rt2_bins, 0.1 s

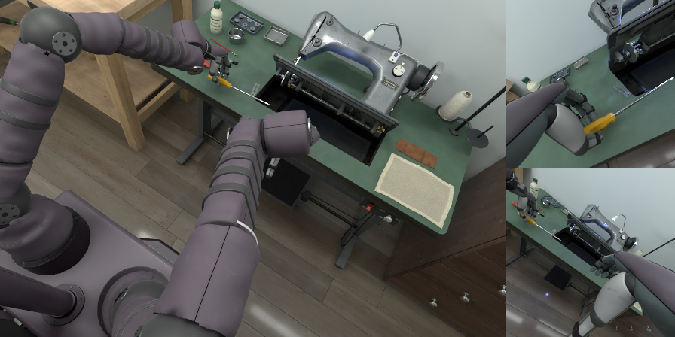R 510 -237 1000, 0 0 -100, 100 0 0, 114, tips 15 -24 137, 21 109 141, 4 109 141, -13 110 136, -28 111 118. L 763 120 816, 0 -17 -98, -100 -4 0, 16, tips 17 -26 139, 22 -56 141, 5 -56 140, -12 -55 135, -27 -54 121. Camera 80 -315 1646, 47 16 -87, 53 -84 14

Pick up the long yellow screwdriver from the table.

0 128 128 128 128 128 128 0 128 128 128 128 128 128 128 128 128 128 128 128 128 128 128 128 112 128 128 128 127 253 128 128 128 128 128 128 128 128 128 128 128 128 128 128 128
